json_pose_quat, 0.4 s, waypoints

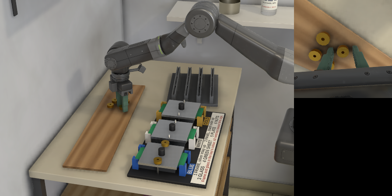R 778 19 25, 0 0 -100, -76 65 0, 42. Base. Camera 17 1526 948, 35 -81 -47, -92 -39 -2
{"arm": {"position": [0.778, 0.019, 0.025], "rotation": [0.000, -0.420, 0.907, 0.000], "gripper": 0.042}, "base": [0.000, 0.000, 0.000]}

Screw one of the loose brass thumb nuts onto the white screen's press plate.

{"arm": {"position": [0.778, 0.018, 0.026], "rotation": [0.001, -0.416, 0.909, 0.000], "gripper": 0.002}}
